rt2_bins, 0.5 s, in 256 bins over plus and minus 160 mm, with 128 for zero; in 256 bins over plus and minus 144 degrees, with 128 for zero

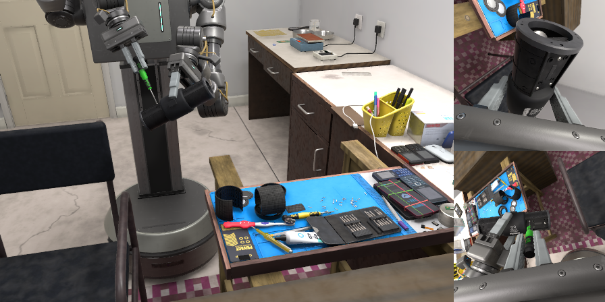R 515 -2 322, 49 32 -81, -7 -92 -40, 16. L 571 98 234, 72 -24 -65, 50 -46 73, 69. Camera 1620 47 611, -88 15 -46, 18 98 -3

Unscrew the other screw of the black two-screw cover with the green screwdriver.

0 128 129 128 123 125 138 255 128 128 128 128 128 128 138
